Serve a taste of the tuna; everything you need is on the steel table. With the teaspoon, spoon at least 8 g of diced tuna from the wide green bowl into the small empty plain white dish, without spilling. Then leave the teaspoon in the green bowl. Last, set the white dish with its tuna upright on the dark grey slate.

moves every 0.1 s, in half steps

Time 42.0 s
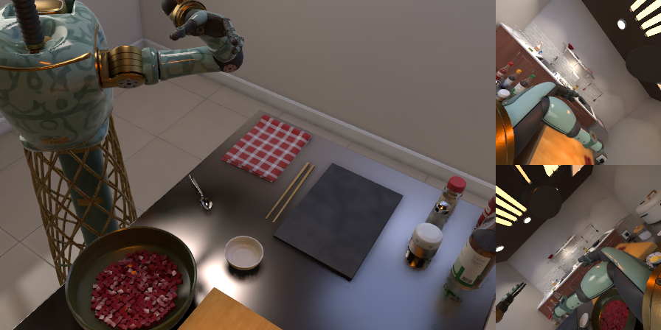C544 R383629412594488531530494405080t513490603i518589604m503590605e295648457 L489603433484489402401498517081t513510603i518411604m503411605e497652502

R497500503 L497500503
Lm500501500
Li498500500m500516499
Li496500500m500537488
Li496500500m501548468
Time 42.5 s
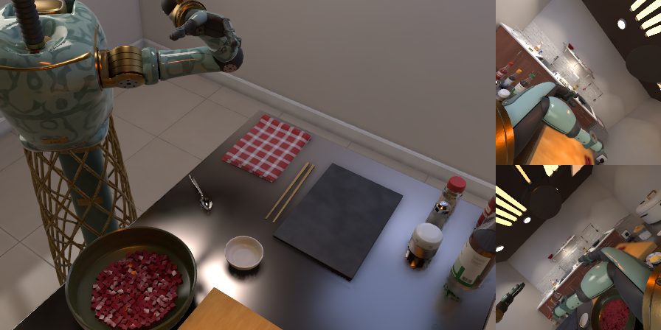C544 R383629412594488531530494405080t513490603i518589604m503590605e295648457 L489603433484489402401497517074t513510603i515411604m503437600e497652502

Li497500500m502537463
Lm502517472
hold
Lm500502494
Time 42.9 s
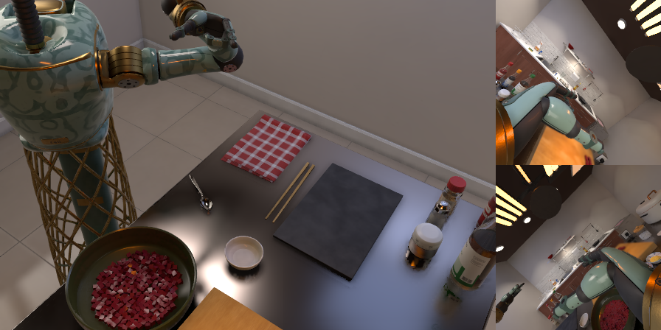C544 R383629412594488531530494405080t513490603i518589604m503590605e295648457 L489603433484489402401497517061t513510603i513411604m505463566e497652502

Lt500499500m500500496
L498516493507500504500t500492501i499508501
L498544477520500507500t500489498i499511497
L498562467528498507500t500486492i500513493m500500499
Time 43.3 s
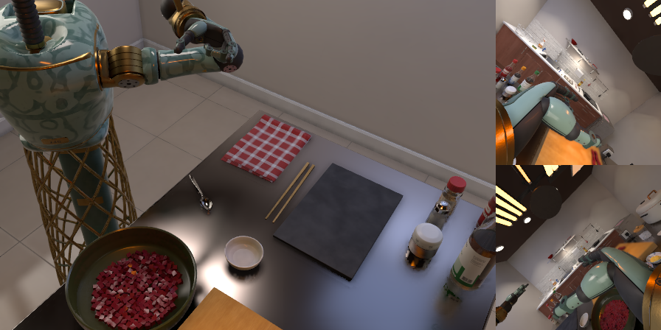C544 R383629412594488531530494405080t513490603i518589604m503590605e295648457 L489610429484498401402493516047t513502603i512421604m505463563e497652501

L498568465531498510500t500487487i500512487
L497570469531498510500t500490488i501510489
L499572473531496510500t501489493i501510494
L498572477530496507500t500490497i501510498
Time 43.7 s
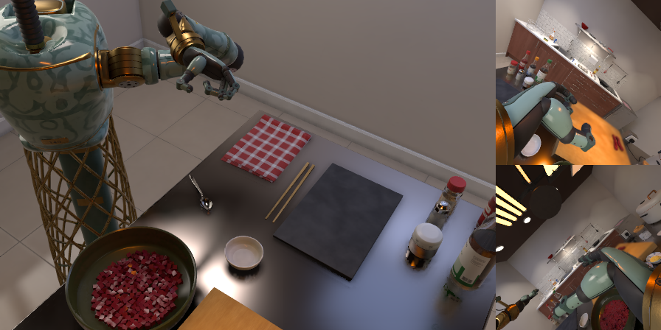C544 R383629412594488531530494405080t513490603i518589604m503590605e295648457 L489626422486520403402482511026t514487591i514435592m505463562e497651499

L497572482530496507500t501489499i500506500
L497576487532496508500t500497500i500505500
L498580490535496508500i501504500
L497584495535494508500t500502500
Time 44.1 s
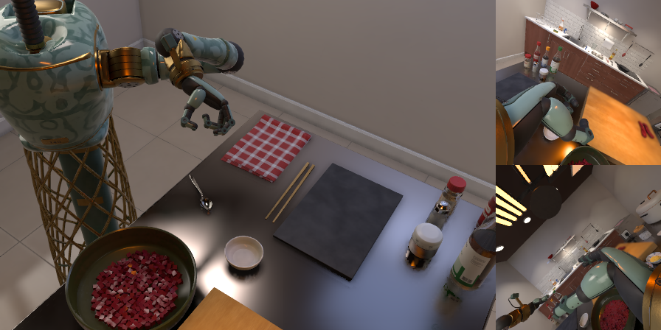C544 R383629412594488531530494405080t513490603i518589604m503590605e295648457 L489644419487542410403475502017t514482591i514442592m505463562e497650497

L497588500536494507500t500499500
L496588507537494505500t501496500i500501500
L497582513537492505500t500499499i500502499
L497580519537492505500t500497499i500504499m500500498
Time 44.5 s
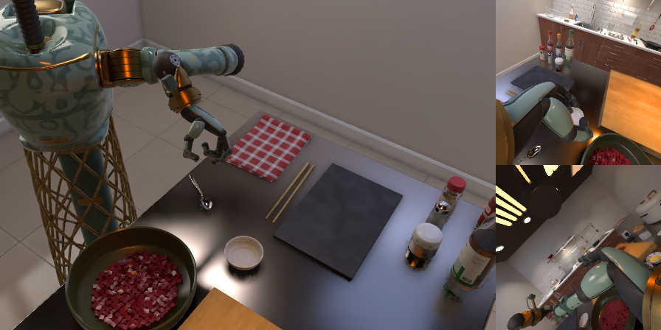C544 R383629412594488531530494405080t513490603i518589604m503590605e295648457 L488662420489562422404472491014t514480591i515443592m505463562e498650495

L496580523537492505500t500500499i500501500m500500499
L496580530537492502500t500497499i500502499m500500499
L496578536538492501500t500499501i499498501m500500501
L498572540540492499500t500499501
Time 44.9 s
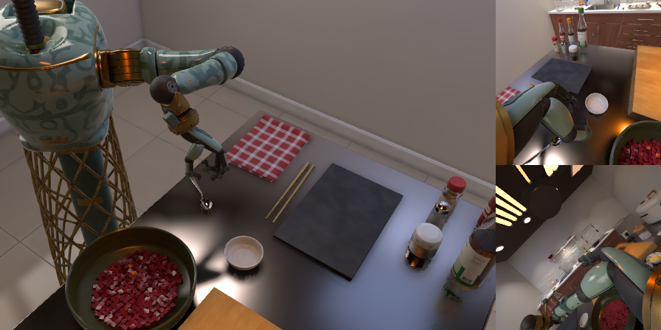C544 R383629412594488531530494405080t513490603i518589604m503590605e295648457 L488682428492583445406475476011t514478590i514445591m505463562e498650492

L498568543540492499500i500498501
L497564547540492499500i500499500
L498560553538492498500
L499556557537492497500
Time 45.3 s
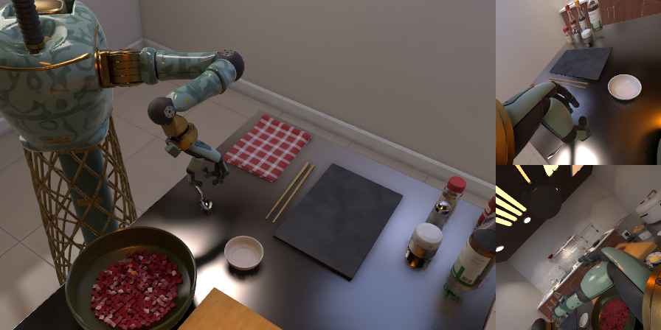C544 R383629412594488531530494405080t513490603i518589604m503590605e295648457 L488697439496596471408486464012t514478591i514443592m505463562e498651489

L498552558538494495500
L494548555532496496500
L487548544521496497500
L483548536514498499500
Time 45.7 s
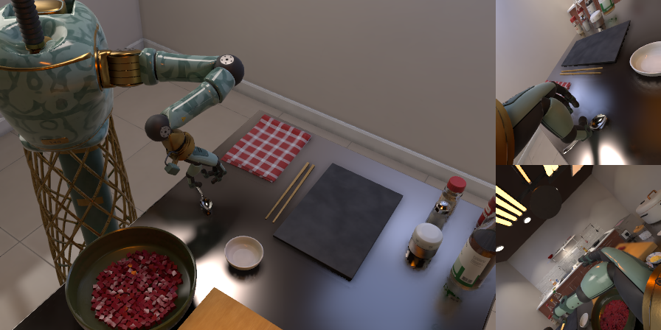C544 R383629412594488531530494405080t513490603i518589604m503590605e295648457 L486708450500600491409496459012t514478591i514443592m505463562e497652487

L482548534511498499500e500518482
L483544533510498498500e498516483
L484542531508498499500
L488532524507498501500
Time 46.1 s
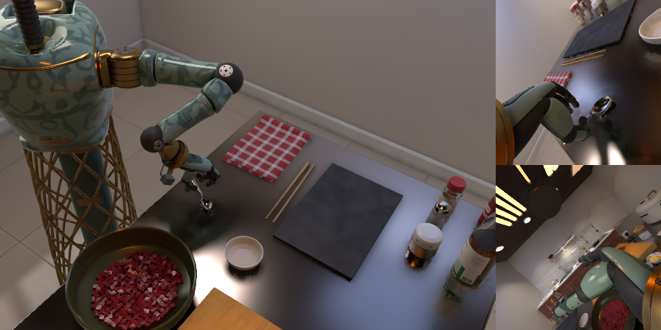C544 R383629412594488531530494405080t513490603i518589604m503590605e295648457 L483717457501600499409500458012t514478591i514443592m505463562e497655483

L493518515e498512490
Re500502497 L496508507503500500500e500512497
hold
hold
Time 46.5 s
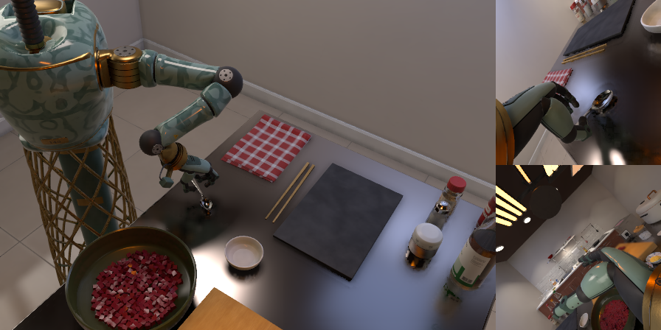C544 R383629412594488531530494405080t513490603i518589604m503590605e295648457 L482719458501600501409501458012t514478591i514443592m505463562e497657482

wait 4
L497500503
hold
hold
hold
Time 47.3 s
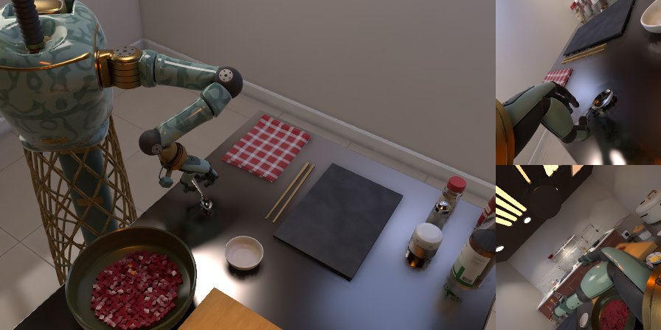C544 R383629412594488531530494405080t513490603i518589604m503590605e295648457 L482719458501600501409501458012t514478591i514443592m505463562e497657482

L500504503
L501508506500502500500
L502508507
L504508508498502499500
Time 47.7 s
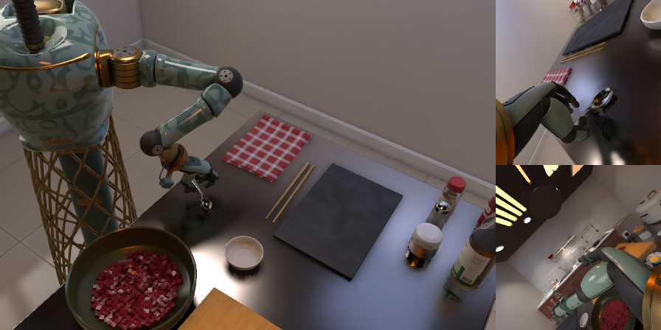C544 R383629412594488531530494405080t513490603i518589604m503590605e295648457 L482721459501600501409501459012t514478591i514443592m505463562e497657483

L502510507498502499500
L502510507500504500500
L502510507
L502510507500502500500
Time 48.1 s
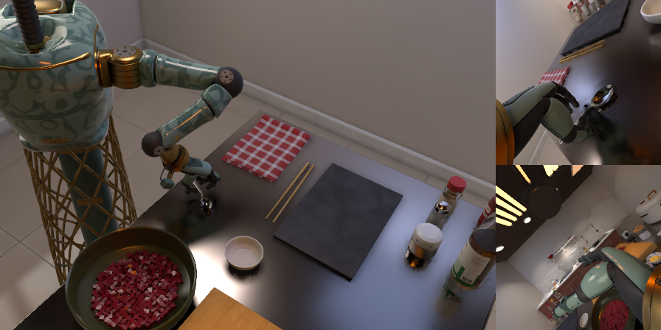C544 R383629412594488531530494405080t513490603i518589604m503590605e295648457 L483723460501600501408501460012t514478591i514443592m505463562e497658484

L502510504
L502510504497502500500
L500510503
L500510503500500500500
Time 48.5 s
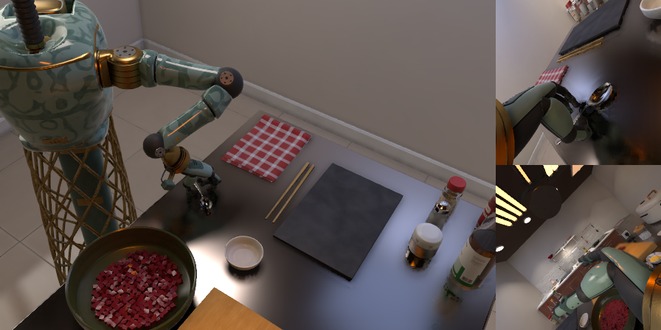C544 R383629412594488531530494405080t513490603i518589604m503590605e295648457 L483725460501600500408501461012t514478591i514443592m505463562e497659484

L499510502
L499508502
L500500503
L500498503
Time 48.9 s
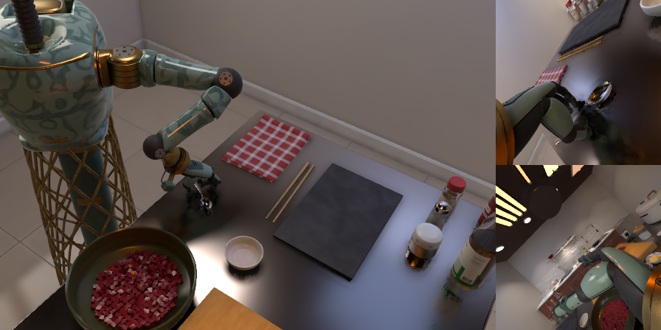C544 R383629412594488531530494405080t513490603i518589604m503590605e295648456 L483725461501600500408501461012t514477591i514443592m505463562e497659484

Lt500501500
hold
hold
hold
L496500502
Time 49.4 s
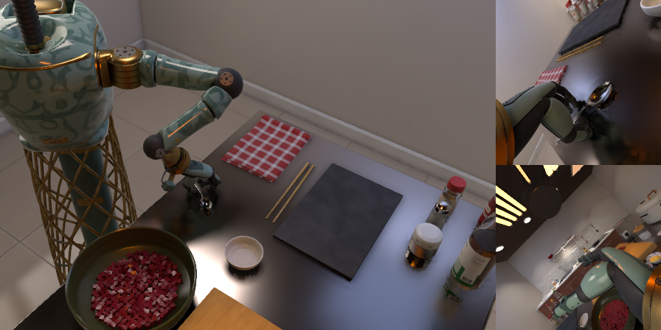C544 R383629412594488531530494405080t513490603i518589604m503590605e295648457 L483725461501600500408501461012t514478590i514443592m505463562e497659484

L494502501
L496502499500498500500e498510496
L497504500e499516502
L497506500500498500500e500512500
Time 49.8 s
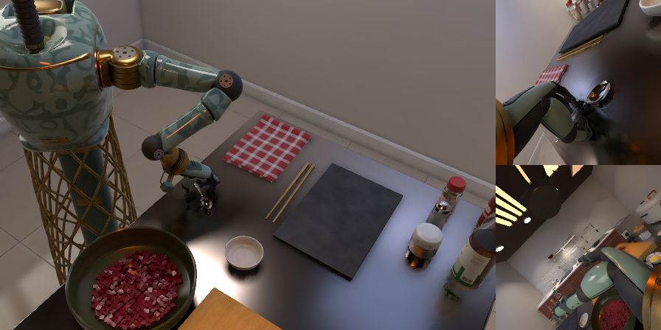C544 R383629412594488531530494405080t513490603i518589604m503590605e295648456 L482726460501600500408501460012t514478590i514443591m505463562e497660483

L500500503500500500500e498500496
L499500502500500500500e501496496
Le500502497
hold
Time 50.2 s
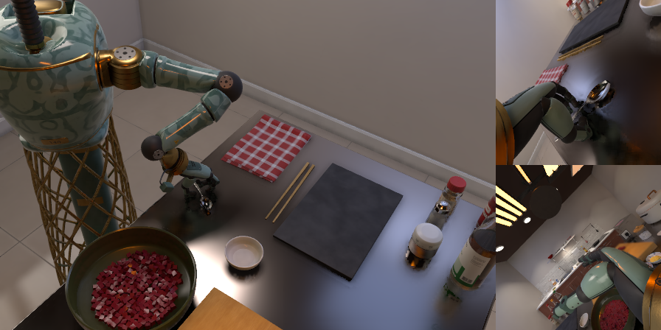C544 R383629412594488531530494405080t513490603i518589604m503590605e295648456 L482726460501600500408501460012t514478590i514443591m505463562e497661483

hold
hold
hold
L499498502t500495500i500505500
L497498500
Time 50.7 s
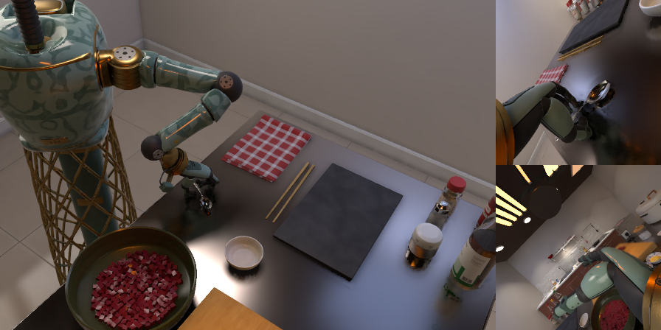C544 R383629412594488531530494405080t513490603i518589604m503590605e295648456 L482725460501600500408501460009t514476590i514445592m505463562e497661483

L498498499i501505500
L498498499i501505500
Li501505500
Lt500504500i500505500
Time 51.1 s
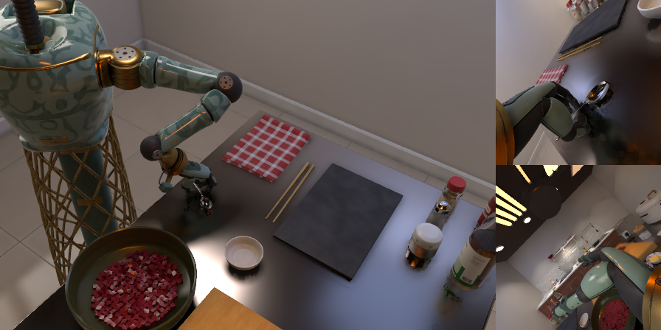C544 R383629412594488531530494405080t513490603i518589604m503590605e295648457 L482725460501600500408501460003t514473590i516451592m505463562e497661483

Li500505500
Li500505500
Li500505500
Lt500497500i500501499
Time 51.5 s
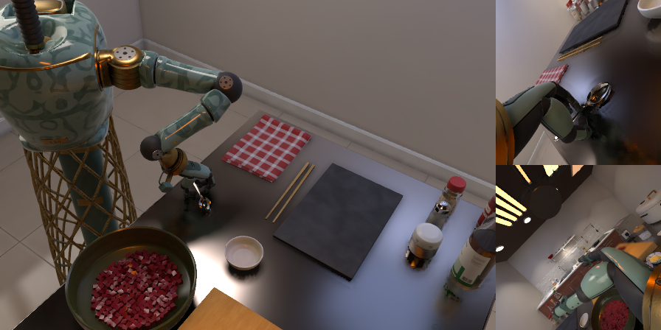C544 R383629412594488531530494405080t513490603i518589604m503590605e295648457 L482725460501600500408501460005t514477590i516456592m505463562e497661483

Li500502499
Lt500495500
Lt500495500
Lt500494500i500501500
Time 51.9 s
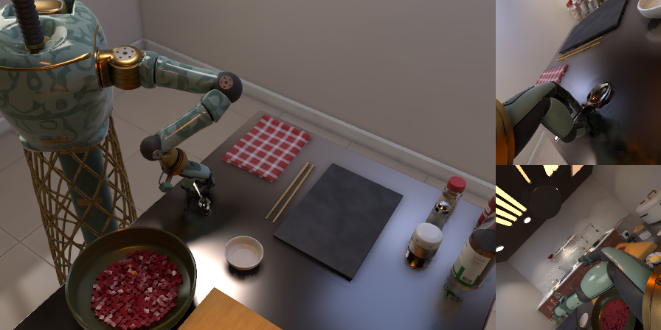C544 R383629412594488531530494405080t513490603i518589604m503590605e295648457 L482725460501600500408501460000t514473591i516457591m505463562e497661483

Lt501499500
Lt501498498i501503498m500500499
Lt501496498i501505498m500500497
L499494502
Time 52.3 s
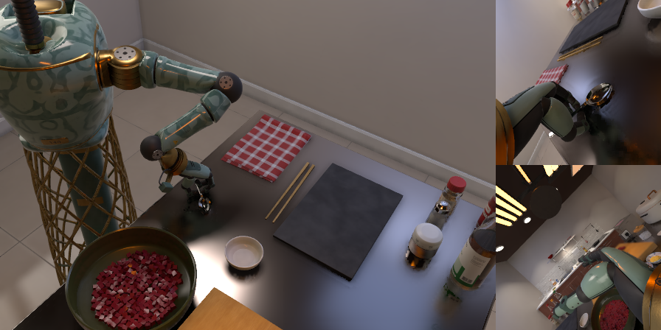C544 R383629412594488531530494405080t513490603i518589604m503590605e295648457 L482725460501600500408501460000t515469590i517460590m505463560e497661483

L502488501m500500497
L503480500t500496499m500500497
L507474495496498499500
L517468486493498496500m500500497
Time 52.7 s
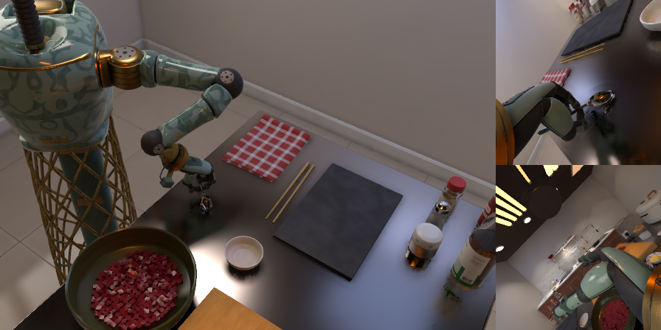C544 R383629412594488531530494405080t513490603i518589604m503590605e295648457 L483720458502600498409501459000t515468590i517460591m505463557e497659485

L525464479491500495500t500498499i500501499
L528462476490500497500m500500499
L529462475488500495500m500500501
L529462472487498494500i500501499
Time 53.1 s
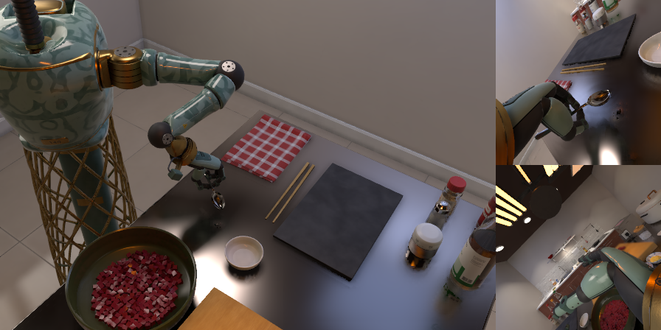C544 R383629412594488531530494405080t513490603i518589604m503590605e295648457 L489713453504600492409501459000t514468590i516459591m505463556e498657489

L526462469488496493500
L518462463486494491500
L510466454484490492500
L506478443487488494500
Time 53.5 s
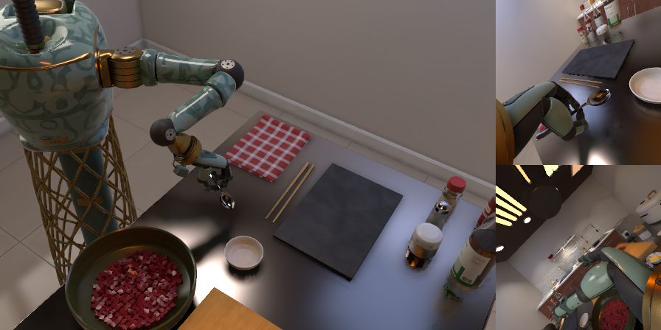C544 R383629412594488531530494405080t513490603i518589604m503590605e295648456 L494705444510598482411501454000t514468590i516459591m506463556e498655486

L508492437493488496500t501497499
L516504438498488499500i501503499m500500499e489502444
L523510441502490501500i501503498
L525514445503492503500m500499498
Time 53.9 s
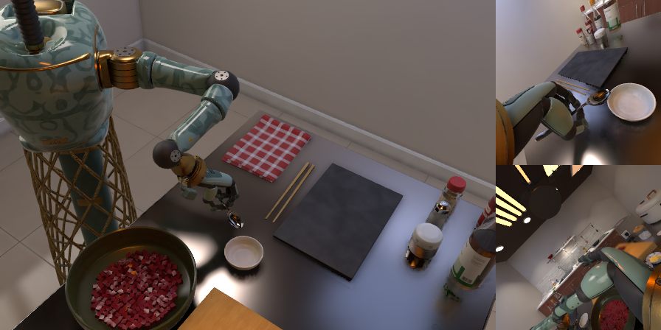C544 R383630412594488531530494405080t513490603i518589604m503590605e295648457 L498705428513598482416501446000t515468590i517459591m506463556e495654474

L525514448505494504500
L523512457506494502500
L520510467504496501500
L512508479502498501500
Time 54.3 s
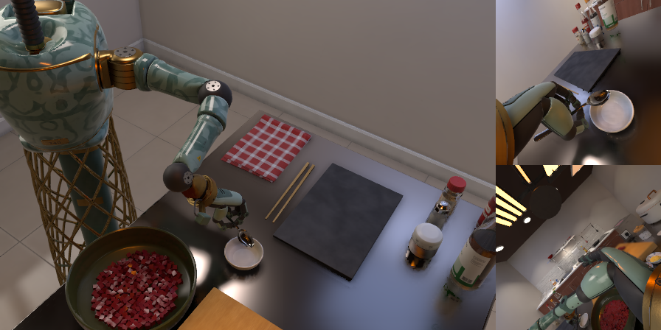C544 R383630412594488531530494405080t513490603i518589604m503590605e295649457 L503708419511598487418501442000t515468590i517459591m506462554e491654465

L505504488
L503502497500500500500
Lt500499500i499501500m500501501
hold
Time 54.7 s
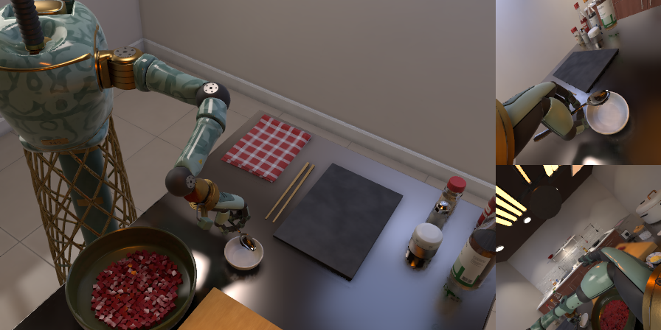C544 R383629412594488531530494405080t513490603i518589604m503590605e295649457 L503708418511599487418501442000t515468590i517459591m506463555e490655464

Lm500501502
L499502502t500498499
L497510500502500501500
L496520499
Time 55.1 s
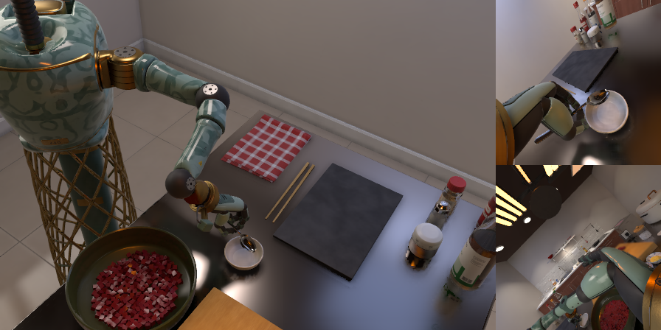C544 R383629412594488531530494405080t513490603i518589604m503590605e295649457 L503710418510599488418501442000t514468590i516459592m506464556e490655463

L496522499500500503500
L497520500m500500501
L499518502502500501500
L500516503
